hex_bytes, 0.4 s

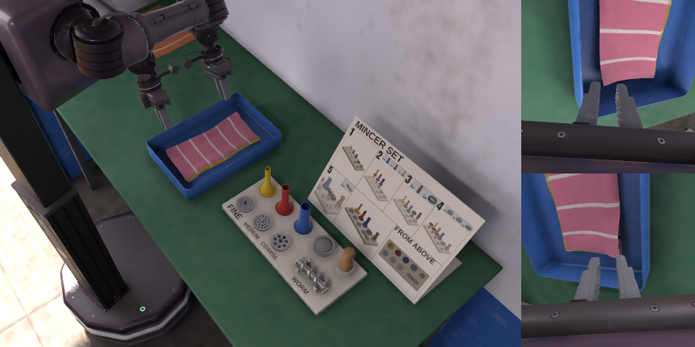R -127 1157 1182, 23 92 -33, -53 40 75, 18. L -304 1158 1058, 23 91 -33, 53 -40 -75, 18. Base. Camera 1267, -1 80 60, 100 1 0

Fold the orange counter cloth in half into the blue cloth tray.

77D86D7176C38B09FBC098AB5F065994C7409F3C0A800800800
